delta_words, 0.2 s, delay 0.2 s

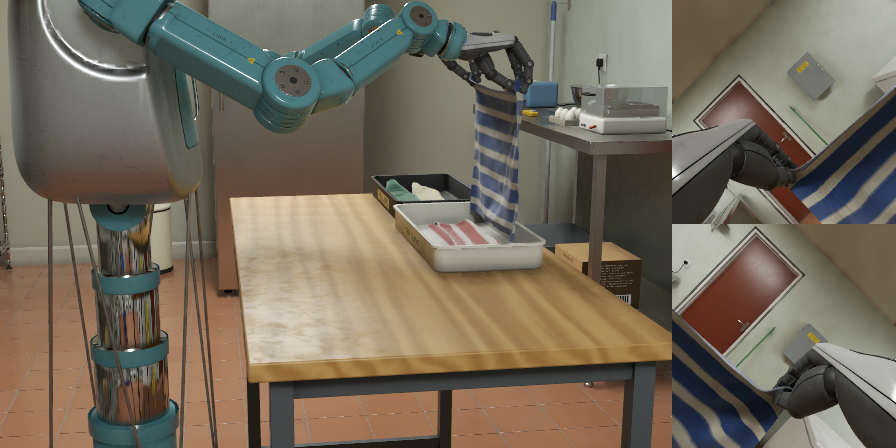R 318 121 1691, 54 84 9, 83 -55 14, 0, tips 15 44 123, 20 53 126, 4 50 124. L 280 120 1973, 54 84 5, -83 55 -8, 0, tips 13 -42 125, 21 -51 126, 5 -51 125. Base. Camera 437, 0 21 98, 100 1 0

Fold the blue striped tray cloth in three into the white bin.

R right 2 down 10 tipaway 0t503521490i499481491m500494497 L down 10 near 1 ccw 1t506470486i498521491m500509495
